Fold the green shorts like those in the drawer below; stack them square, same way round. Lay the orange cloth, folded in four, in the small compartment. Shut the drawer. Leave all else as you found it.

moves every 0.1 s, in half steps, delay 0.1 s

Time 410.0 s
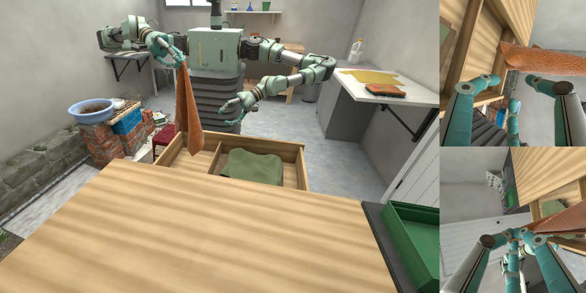C534 R463537436573538443506580560000t500496648i505505648m490508648e368531515 L503594449415547475476424440050t500533646i529483647m471483646e617554492

hold
hold
hold
hold
hold
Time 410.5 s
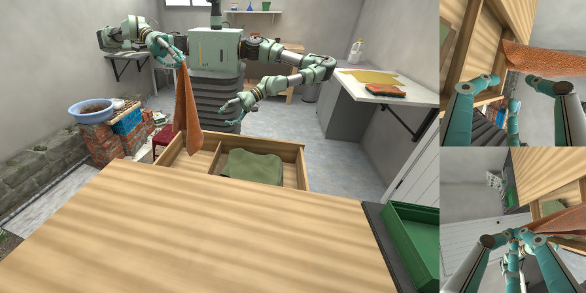C534 R463537436573538443506580560000t500496648i505505648m490508648e368531515 L503594449415547475476424440050t500533646i529483647m471483646e617554492

hold
hold
hold
hold
hold
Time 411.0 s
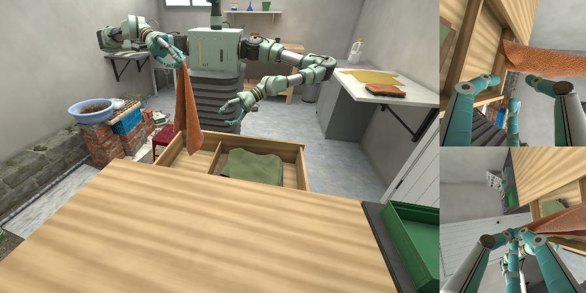C534 R463537436573538443506580560000t500496648i505505648m490508648e368531515 L503594449415547475476424440050t500533646i529483647m471483646e617554492

hold
hold
hold
hold
hold
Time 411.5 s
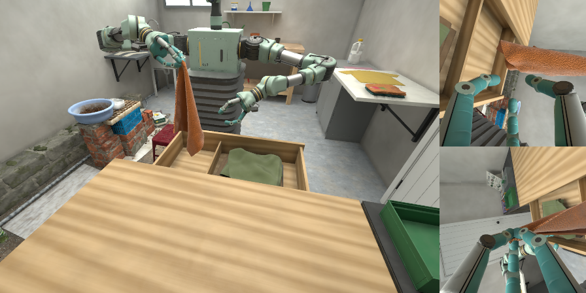C534 R463537436573538443506580560000t500496648i505505648m490508648e368531515 L503594449415547475476424440050t500533646i529483647m471483646e617554492

hold
hold
L497496503
R499498504500502500500
R499498504500504500500
R499498504502506501500 L497496503
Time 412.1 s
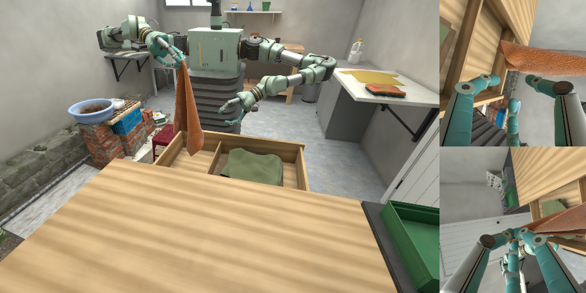C534 R463537436572538442506580560000t500496648i505505648m490508648e368530515 L503594449415547475476424440050t500533646i529483647m471483646e617554492

R497496503502510501500 L495496503500498500500
R497496503502512501500e502478501 L492496502
R497498503502514501500 L490496502
R495498503504516501500 L490496500500498498500
R495498503505520503500 L490496500500496498500
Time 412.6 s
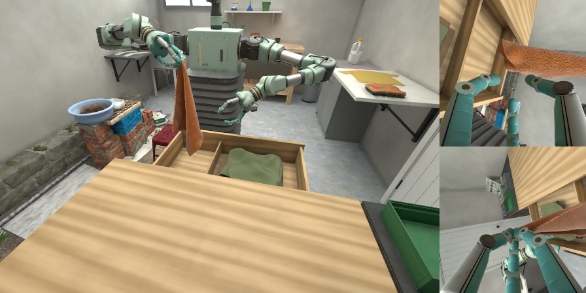C534 R462537436567539438510579560000t500496648i505504648m490508648e368526516 L502594449416547474476424440050t500533646i529483647m471483646e616555491

R495498503505522503500 L488494501
R495498503505524503500 L488494501500496500500
R495498503505526503500 L486494501500496500500
R494498501507528503500 L486494501500496500500
R494498501507530503500 L484494502500496498500
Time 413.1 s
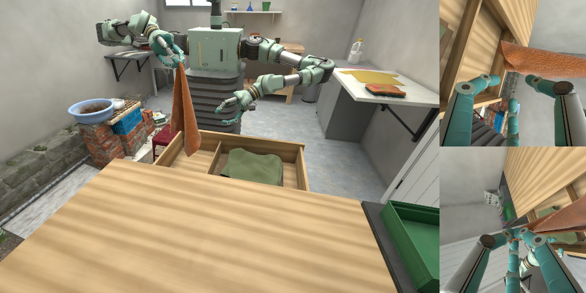C534 R461537436555543429519577561000t500496648i505504648m490508648e370523515 L500593449417547472477424439050t500533646i529483647m471483646e614557489

R492498502509532504500 L484492500500496498500
R492500502509534504500 L484492500500494498500
R492498502509536504500m539475461 L484492500
R492498502507538504500 L482492500500494500500
R492496502507538504500 L482494500502496500500
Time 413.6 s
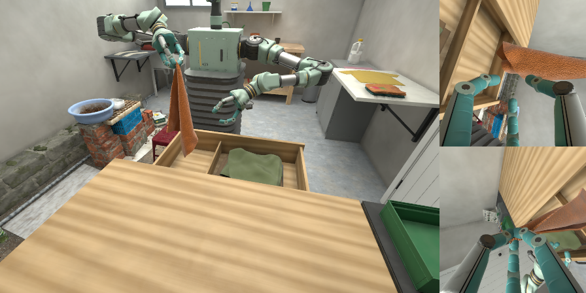C534 R459538435535549421532573560000t500496648i505504648m490508648e376516511 L496592448418548469479424439050t500533646i529483647m471483646e611559487

R492500502509538504500 L480492501502494500500
R492500500509540504500e548448478 L480492501501494498500
R492500500510542506500 L480492501500494498500
R492498500510542506500 L479492499500494498500
R492498500509542504500 L480494501
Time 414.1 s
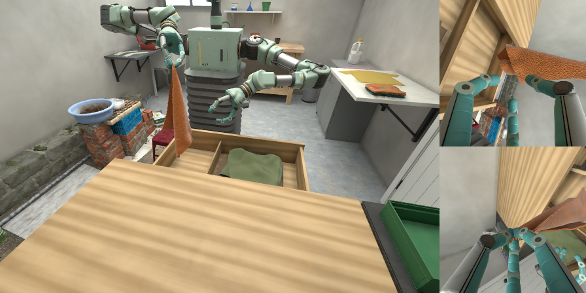C534 R456538434509556417546571553000t500496648i505504648m491508648e386504507 L492591447420549466481425437050t500533646i529483647m471483646e608561483

R492498500509542502500 L480492501500494498500
R489500498508542500500 L480492501
R489498498506542499500 L479492499500494498500
R489500498505542497500 L479492499501494498500e477502479
R492498500505540497500 L479492499501494498500e477500479
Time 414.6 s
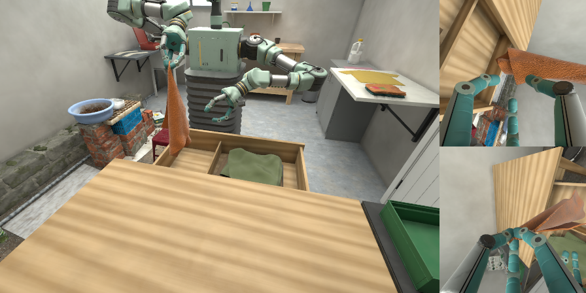C534 R454539434484561422560568541000t500496648i506504648m491508647e398496503 L488590447422550463482425436050t500533646i529483647m471483646e603563480

R492500500505540497500 L480492501501494498500e477500479
R492500500505538497500 L480492501e477506483
R492500500505538497500 L480492501500494500500e477504483
R491500498505538497500 L482492500e476504485
R491498498505538497500 L482492500500494498500
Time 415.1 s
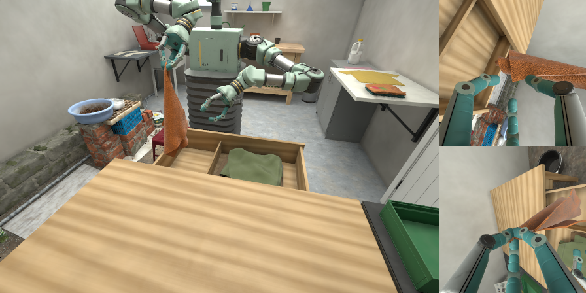C534 R452539433464565433572565524000t500496648i506504648m492509647e409493500 L484589446424551460484426435050t500533646i529483647m471483646e598563476

R491498498505536497500 L482494500
R492498500505532497500 L482492500500496498500
R494500499503530497500 L484494502500496500500
R494500499503528497500 L486492501500496500500
R494500499503526497500 L486494501500496500500
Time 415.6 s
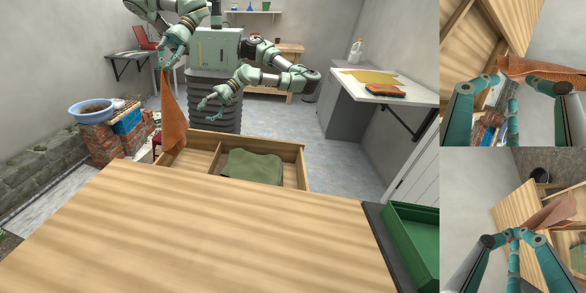C534 R450540432450568446577563508000t500496648i506504648m492509647e419491498 L481588445426552458486426434050t500533646i529483647m471483646e594564473

R494498499504524499500 L488494501500496498500
R494498499502522500500 L488494501
R494498499502520500500 L488494503500498498500
R494498501501518498500 L490496502
R496498501501516498500m537474463 L492496502500498500500
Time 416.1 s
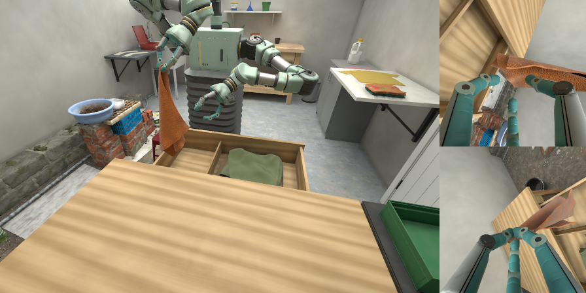C534 R449540432443570457578562496000t500496648i506504648m492509647e425491497 L479588445427552456487426434050t500533646i529483647m471483646e591564471

R496498501501512498500 L494496501
R496498501502510500500 L494496501500498500500
R497498503
R497498503500504500500 L495496503
hold
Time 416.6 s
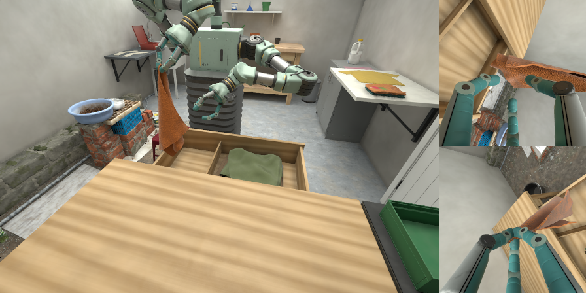C534 R448540432440571463578561490000t500496648i506503648m492509647e427491496 L478587445427552455487426434050t500533646i529483647m471483646e590564471

hold
L499498502
R499498504
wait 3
L497498503t500492500i493504500m507504500
L496500501t500488500i490506500m510506500
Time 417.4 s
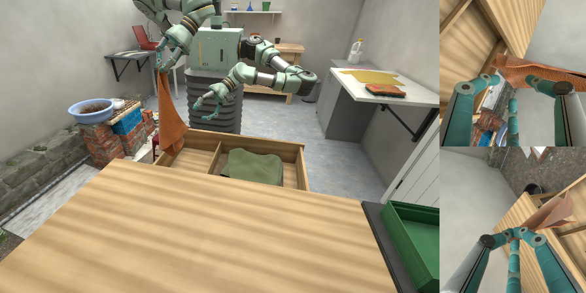C534 R448541432440571463578561490000t500496648i506503648m492509647e427491496 L478587445427552455487426434048t500532646i528484647m472484646e590564470

L494504499t500488500i490506500m510506500
L493508496501500498500t500496499i494504498m506503498
L490512494t500486494i482511491m518510491
L488514491501502498500t500497499i495503498m504503498
L485518489t500489496i488507494m512507494
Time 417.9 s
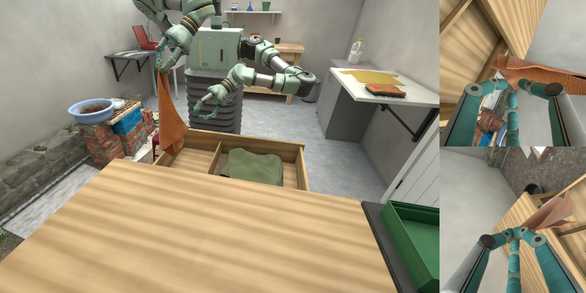C534 R448540432440571463578561490000t500496648i506503648m492509647e427491496 L476590443428554456486427433009t500514643i510494642m490494642e588565470

L482520486t500506504i507496505m493496505
L482520484500502500500t500505503
L479520482501502498500
L479520482501504498500
L477520481e481502490
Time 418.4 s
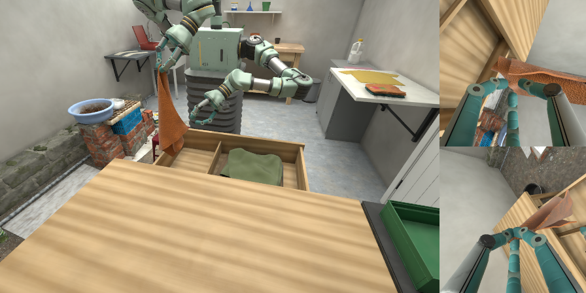C534 R448540432440571463578561490000t500496648i506503648m492509647e427491496 L473595439428555458484427433022t500519647i516491647m484490646e585568469

L479520478i501499500
L479516478
L479514478
L479512482
L479512482
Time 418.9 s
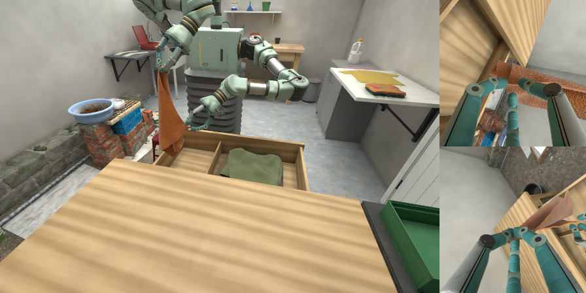C534 R448540432440571463578561490000t500496648i506503648m492509647e427491496 L468599434427555459484428433023t500520647i517490647m483490647e580569467

L482508484
L482506486
L487504489
L490502494
L493500497
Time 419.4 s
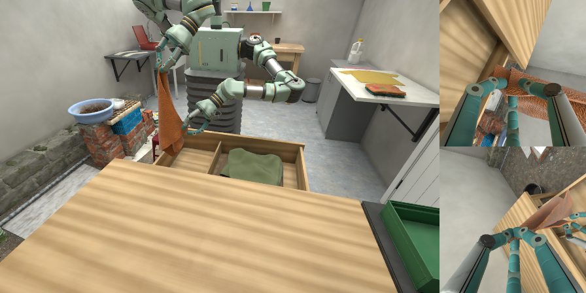C534 R448541432440571463578561490000t500496648i506503648m492509647e427491496 L465601431427555459484428433023t500520647i517490647m483490647e577570466

hold
hold
L499498502
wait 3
Lt500496500i496502500m504502500
Lt500495500i496503500
Lt500495500i496503500m504503500
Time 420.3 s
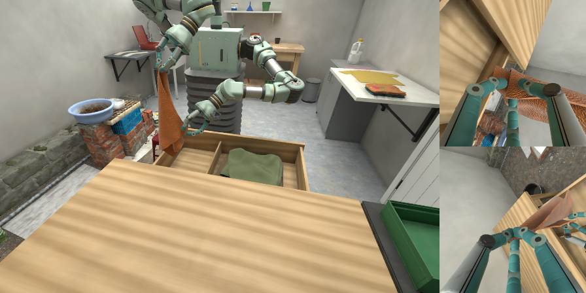C534 R448540432440571463578561490000t500496648i506503648m492509647e427491496 L465601430427555458484428433018t500517647i515491647m485491647e577571466

Lt500495500i495503500m504503500
Lt500495500i495503500m504503500
Lt500495500i495503500m505502500
Lt500495500i495503500m505502500
Lt500495500i495503500m505503500
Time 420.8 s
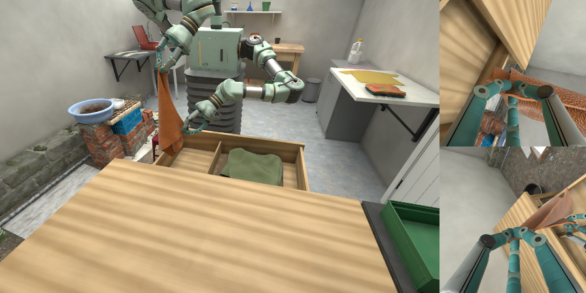C534 R448541432440571463578561490000t500496648i506503648m492509647e427491496 L465601430427555458484428433005t500510647i509495647m490494647e577571466

Lt500494499i494503499m506504499
Lt500493499i493503499m505503499
Lt500497498i492504498m503502498
Lt500491496i489505494m511507494
Lt500479487i474514480m527517480
